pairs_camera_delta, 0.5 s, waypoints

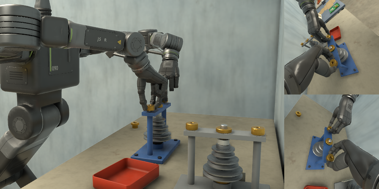R 24 35 1003, 0 99 15, 69 -11 72, 23, tips 16 28 125, 24 65 125, 6 66 125, -10 41 57, -22 41 52. L 80 10 1148, 1 99 16, 20 -15 97, 22, tips 15 -28 124, 23 -66 125, 6 -65 124, -9 -41 58, -21 -40 53. Base. Camera 1168, -1 -99 -15

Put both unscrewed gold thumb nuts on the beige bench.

R: position x=+0 y=-1 z=+1 rotation rx=+0.1 ry=-39.7 rz=-6.2 grip=-15 thumb thumb_x=+0 thumb_y=+15 thumb_z=-5 index index_x=-1 index_y=-5 index_z=-2 middle middle_x=+0 middle_y=-5 middle_z=-2 ring ring_x=+0 ring_y=+1 ring_z=+0 little little_x=+0 little_y=+0 little_z=+0 | L: position x=-1 y=+1 z=+0 rotation rx=-0.3 ry=-39.7 rz=-6.2 grip=-13 thumb thumb_x=+2 thumb_y=-7 thumb_z=-1 index index_x=-1 index_y=+2 index_z=-1 middle middle_x=+0 middle_y=+2 middle_z=+0 ring ring_x=-1 ring_y=-1 ring_z=-2 little little_x=+0 little_y=-2 little_z=-1 | base forward=+0 left=+0 turn_left=+0.0
